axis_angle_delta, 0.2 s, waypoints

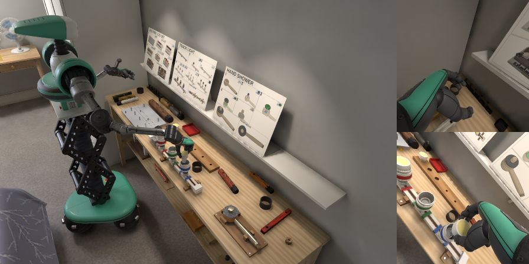R 364 -672 187, -1 0 -100, 94 33 -1, 35, tips 15 23 124, 24 71 125, 5 73 125, -10 43 56, -22 42 51. L 500 342 213, 72 -28 -64, -36 -93 -1, 52, tips 15 -13 124, 24 -81 125, 6 -80 125, -10 -41 66, -21 -39 60. Base. Camera -176 -1620 1096, 45 68 -58, 83 -55 1

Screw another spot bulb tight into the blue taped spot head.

right position: 0.3 0.0 -0.2; gripper: 2.0; thumb: 0.4 4.1 -1.7; index: -0.3 -2.1 -0.6; middle: 0.0 -2.3 -0.9; ring: 0.0 -0.1 0.0; little: 0.1 -0.1 0.0
left position: 0.0 0.0 0.0; thumb: 0.0 0.0 0.0; index: 0.0 -0.1 0.0; middle: 0.0 -0.1 0.0; ring: 0.0 0.0 0.0; little: 0.0 0.0 0.0
base: 0.0 0.0 0.0
